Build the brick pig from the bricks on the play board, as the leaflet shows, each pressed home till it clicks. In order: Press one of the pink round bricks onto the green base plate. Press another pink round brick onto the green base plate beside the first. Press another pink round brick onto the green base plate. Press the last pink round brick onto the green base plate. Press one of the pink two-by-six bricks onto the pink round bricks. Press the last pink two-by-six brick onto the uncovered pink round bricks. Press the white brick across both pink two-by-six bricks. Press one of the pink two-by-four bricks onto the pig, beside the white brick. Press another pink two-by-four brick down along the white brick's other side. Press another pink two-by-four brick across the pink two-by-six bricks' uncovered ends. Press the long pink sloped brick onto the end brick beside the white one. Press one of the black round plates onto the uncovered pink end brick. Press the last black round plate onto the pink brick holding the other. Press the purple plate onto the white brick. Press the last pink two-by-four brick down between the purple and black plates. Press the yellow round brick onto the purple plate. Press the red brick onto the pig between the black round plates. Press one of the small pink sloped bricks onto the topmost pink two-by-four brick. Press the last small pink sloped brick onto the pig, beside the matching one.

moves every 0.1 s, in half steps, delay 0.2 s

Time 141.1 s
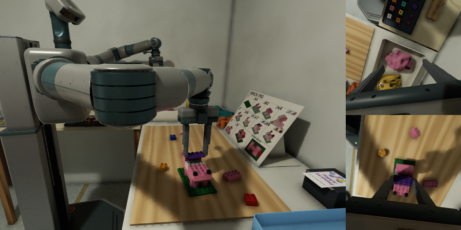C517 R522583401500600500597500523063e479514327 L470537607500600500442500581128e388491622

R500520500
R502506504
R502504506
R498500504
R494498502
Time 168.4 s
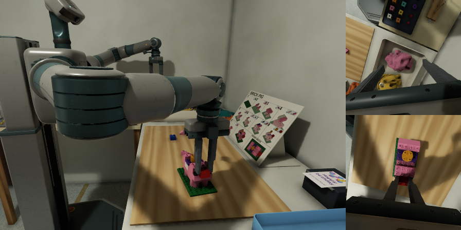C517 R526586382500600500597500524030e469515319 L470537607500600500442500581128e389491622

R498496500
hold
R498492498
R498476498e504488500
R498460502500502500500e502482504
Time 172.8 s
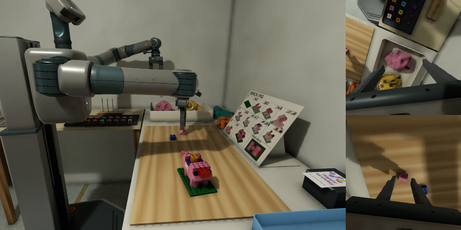C517 R517597509500600500481499402050e509522425 L470537608500600500442500581128e388491622

R498514498502500500468
hold
hold
hold
hold
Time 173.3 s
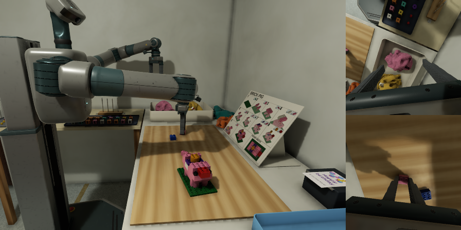C517 R517603509500600500481500402030e508525425 L470537608500600500442500581128e388491622

hold
R498484498
R498470496
R499456480500498498500
R501450458500496500500
R502448424500492500500
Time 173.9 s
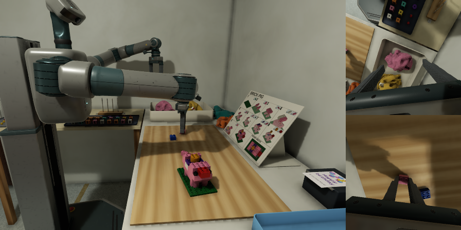C517 R517599509500600500481500402030e509522424 L470537608500600500442500581128e388491622

R503446396500490502500
R502444370500488500500e510460380
R503442356498486500500
R501444350498484502500
R503446348498484502500
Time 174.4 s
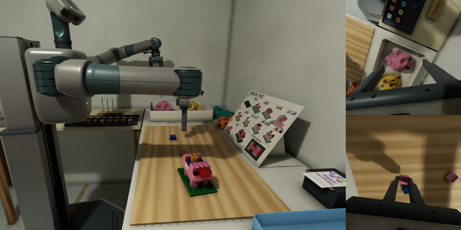C517 R518588488501600501488501401030e511515402 L470537607500600500442500581128e388491623

R503448346498484502500
R503450346498484502500
R503456346498484500500
R501462346500484500500
R503470346500484500500e443486362
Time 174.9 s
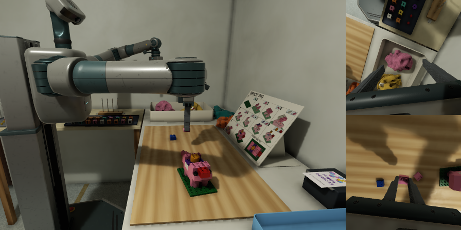C517 R519578457500600500500500400030e506509372 L470537608500600500442500581128e388491623

R503478346500484502500
R503486346498484502500
R501492348498484502500
R503498348498484500500
R501502350498484500500
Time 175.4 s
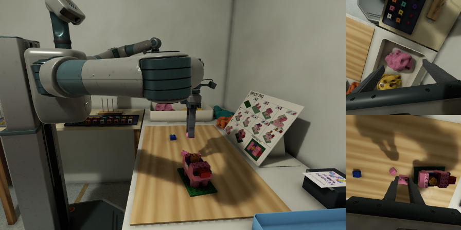C517 R520573425500600501511501401030e493508344 L470537607500600500442500581128e388491623

R501506358498486500500e417508403
R502508370500488500500e423504420
R502510392500490500500
R501510416500492500500
R500510442498494500500
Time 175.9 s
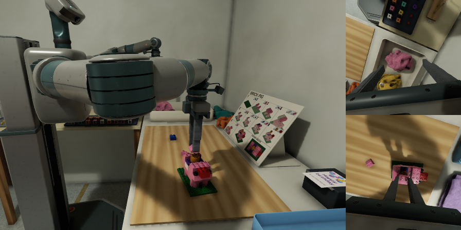C517 R520575397500600501521501402030e476510324 L470537607500600500442500581128e388491623

R499508462
R499504478
hold
hold
hold
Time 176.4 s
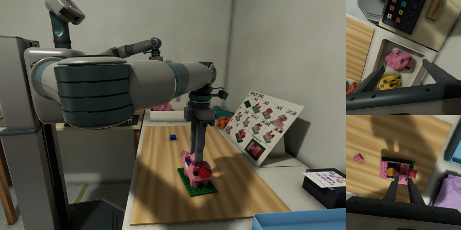C517 R521576388500600500524500403030e471511320 L470537607500600500442500581128e388491623

hold
hold
R498500500
R496500502
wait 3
R500504502
R502510502500498500500
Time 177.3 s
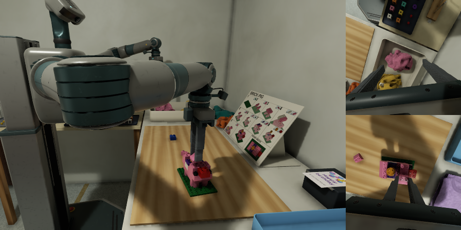C517 R520577388500600500524500403030e471511320 L470537607500600500442500581128e388491623

R502522500
R502528498
R498522498
R496512502502500498500
R494504502
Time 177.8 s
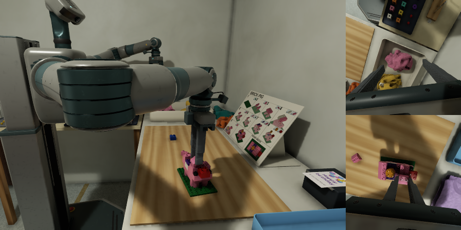C517 R521581389499600500524500403030e471512320 L470537607500600500442500581128e388491623

R492504502
R492502498
R496500494
R498500496
R500504498
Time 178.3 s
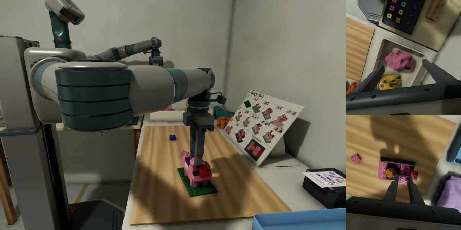C517 R520581389500600500525500403030e470513319 L470537607500600500442500581128e388491623

R500516500
R500526500
R500528500
R498522500
R498512500
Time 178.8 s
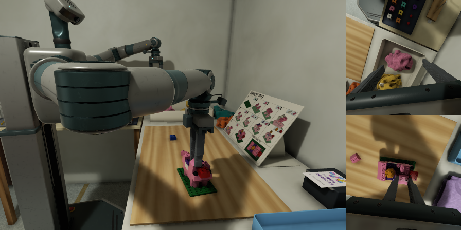C517 R520582389500600500524500403030e471513319 L469537607500600500442501581128e388491622

R498504500
R498502500
hold
hold
hold
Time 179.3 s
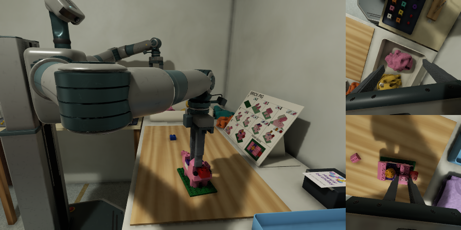C517 R520582389500600500524500403030e471513319 L470537607500600500442500581128e389491622

hold
R500500500500500500510
R500498500
hold
R498492500
R496472500
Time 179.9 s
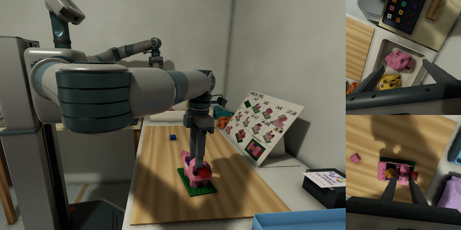C517 R521582389500600500524500403040e471513320 L470537607500600500442500581128e388491623

R496452502
R497444518500494500500
R495450542500486500510
R493464578500474500500e552478546
R492476610500464500500
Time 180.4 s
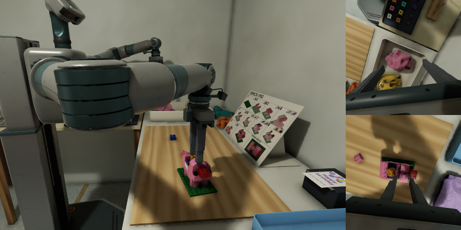C517 R520575390500600500526500403043e472511321 L470537607500600500442500581128e388491623

R490490634500456500500
R489504650500450500500
R487522657500448500500
R485540657500448500500
R487566645500452500500e578528620
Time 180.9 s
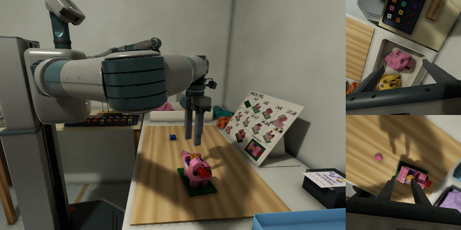C517 R519572415500600500552500414050e489509339 L470537607500600500442500581128e388491622

R488588626502458500500e564538610
R491598596502468500500
R492594566502478500500
R495564536
R496534514
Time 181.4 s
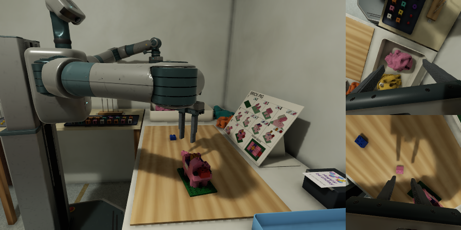C517 R517588442500600499575500434050e502516360 L470537608500600500442500581128e388491623

hold
hold
hold
hold
hold
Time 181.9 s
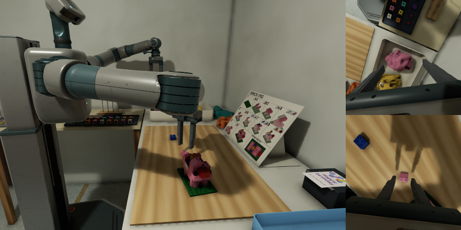C517 R517594445500600500577500437050e503519362 L470537608500600500442500581128e388491623

hold
R500498496
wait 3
R500516496500498500500
R500534496
R498548494
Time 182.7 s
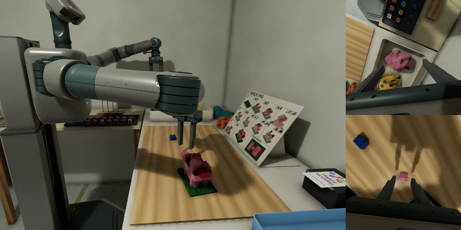C517 R517594445500600500578500437050e502519362 L470537608500600500442500581128e388491623

R498546496500498500500
R498532496
R498516498502498498468
hold
R498500498
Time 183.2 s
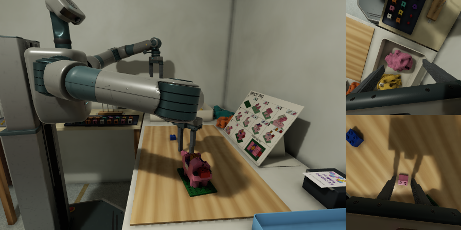C517 R517602445500600500578500438045e502523362 L470537608500600500442500581128e388491623

R500498498500500500500
hold
hold
hold
hold
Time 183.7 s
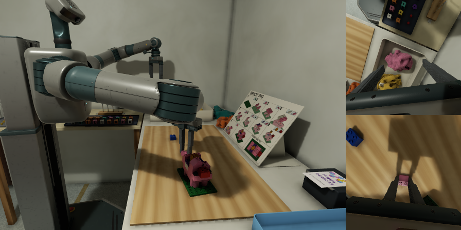C517 R517603445500600500579500438030e502523361 L470537608500600500442500581128e388491623

R498444498
R500388496500502500500e502438496
R501334484500506500500e496412486
R505320466500512500500e487402474
R508342438500520502500
R515380413500528502500
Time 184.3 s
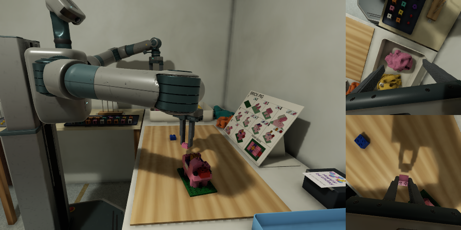C517 R517585443501600500577500437030e501511359 L470537608500600500442500581128e388491623

R520424393500536502500
R522458381498540500500
R524484375498542500500
R524504375498544500500
R524518373500544500500
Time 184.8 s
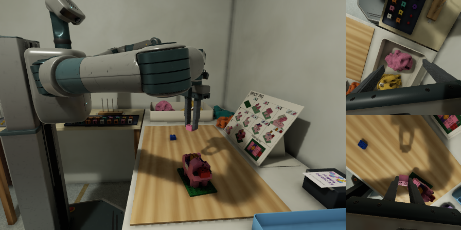C517 R521564424500600500561500421030e491504342 L470537607500600500442500581128e388491623

R524528375500542500500e437516424
R522532383500540500500
R519534399498534500500
R513532424498526498500
R510528448498518498500
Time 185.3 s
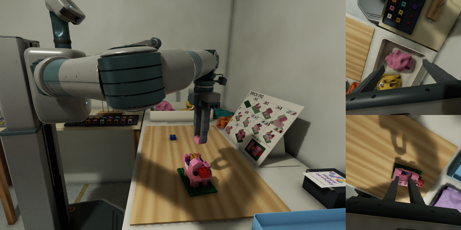C517 R526569399500600501535501406030e479508327 L470537607500600500442500581128e388491623

R505518470
hold
hold
hold
hold
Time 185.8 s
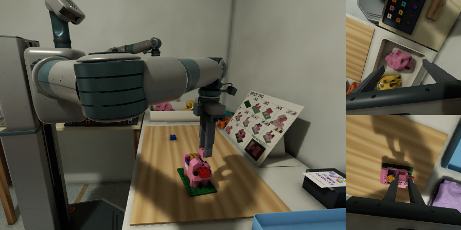C517 R528573390500600500525500403030e475510324 L470537607500600500442500581128e388491623

hold
hold
R498498502
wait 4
R498508500
R500520500
R500538498
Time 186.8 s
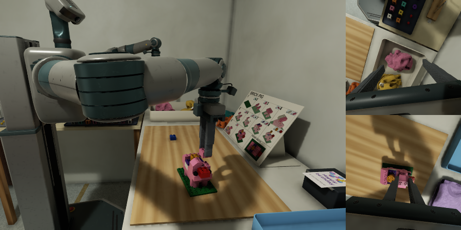C517 R528573391500600500525500403030e476510324 L470537607500600500442500581128e388491623

R500546496
R498538498
R496520500
R492506502
R490502502
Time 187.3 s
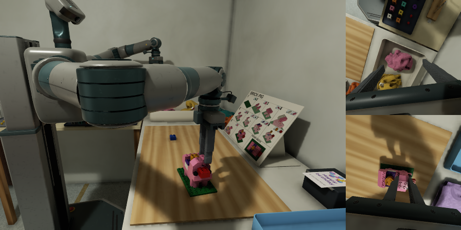C517 R529581391500600500525500403030e476512324 L470537607500600500442500581128e388491623

R492500498
R496498494
R498500494
R500502498
R500514502
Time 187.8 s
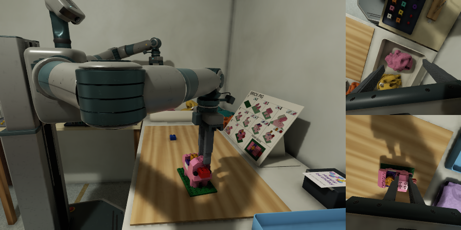C517 R528581391500600500525500403030e475513323 L470537607500600500442500581128e388491623

R500526502
R498528500
R498520500
R498512500
R498504500
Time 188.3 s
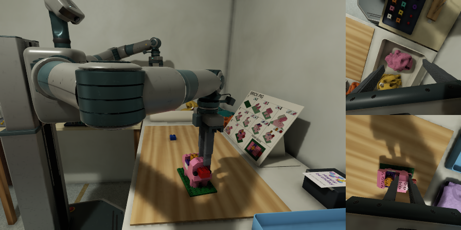C517 R528582391500600500525499403030e476513324 L469537607500600500442501581128e388491623

R498502500
hold
hold
hold
hold
